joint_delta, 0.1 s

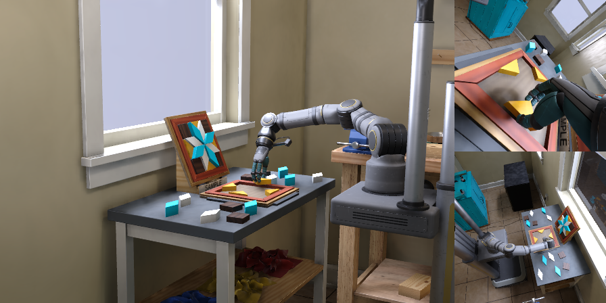R joints 52 76 68 63 -29 77 -93, 537 -77 46, 0 0 -100, 0 100 0, 29, tips 13 18 104, 18 60 105, 3 60 105. Torso joints 514. Base. Camera -437 1891 527, 49 -86 -17, -87 -49 1

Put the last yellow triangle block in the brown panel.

R517497505526500480494485t500505499i500497500m500498499 B500500500
